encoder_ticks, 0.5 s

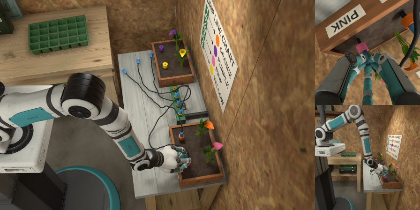R joints 6 56 113 -30 -40 7, 666 20 132, 72 25 -65, 62 21 76, 13, tips 0 -12 147, 11 -3 147, 8 13 148, -8 13 149, -11 -3 147. Torso joints 871. Base. Camera 573 -483 1342, -1 54 -84, 100 0 -2
2113,2681,3337,1708,1598,2132,13,0,-12,147,11,-3,147,8,13,148,-8,13,149,-11,-3,147,871,0,0,2048

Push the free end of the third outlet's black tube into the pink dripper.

2123,2646,3384,1698,1602,2129,33,0,-29,147,28,-9,146,16,21,142,-16,19,141,-28,-9,147,871,0,0,2048
